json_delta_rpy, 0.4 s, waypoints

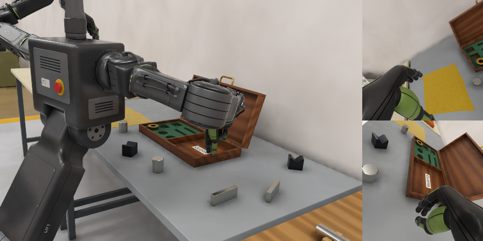R 309 -327 96, -1 0 -100, 62 78 -1, 6, tips 15 37 124, 24 57 126, 6 57 125, -10 41 66, -21 40 59. L 309 397 405, 0 0 -100, -100 0 0, 96, tips 15 12 123, 21 -106 124, 4 -106 125, -13 -107 122, -28 -104 102. Base. Camera -559 -951 522, 72 63 -29, 67 -74 4

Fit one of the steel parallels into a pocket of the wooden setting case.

{"right": {"position": {"x": -74.9, "y": -140.1, "z": -14.1}, "rotation": {"roll": 0.1, "pitch": 0.0, "yaw": 26.4}, "grip": 0.32, "thumb": {"thumb_x": 0.0, "thumb_y": -12.0, "thumb_z": 0.0}, "index": {"index_x": 0.0, "index_y": 12.0, "index_z": -1.0}, "middle": {"middle_x": 0.0, "middle_y": 12.0, "middle_z": 0.0}, "ring": {"ring_x": -0.1, "ring_y": 0.0, "ring_z": 0.1}, "little": {"little_x": 0.2, "little_y": 0.0, "little_z": 0.0}}, "left": {"position": {"x": -0.8, "y": -0.6, "z": 0.4}}}
